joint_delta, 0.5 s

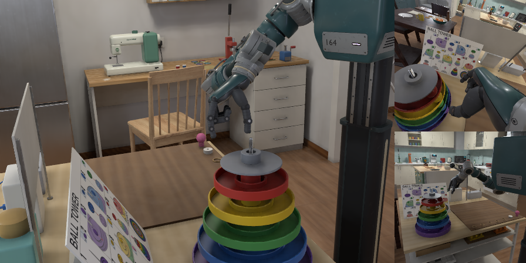R joints 36 30 -47 127 15 -101 91, 500 -41 282, 17 34 -92, 87 -49 -2, 46, tips 15 5 124, 15 89 125, 6 43 74, -10 40 66, -22 39 59. Torso joints 792. Base. Camera 1191 637 616, -62 -71 -33, -74 67 -5

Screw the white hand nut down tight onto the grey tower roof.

R349639558594478471595487t500511500i500487500m500500500r500500500l500500500 T501 B500500500
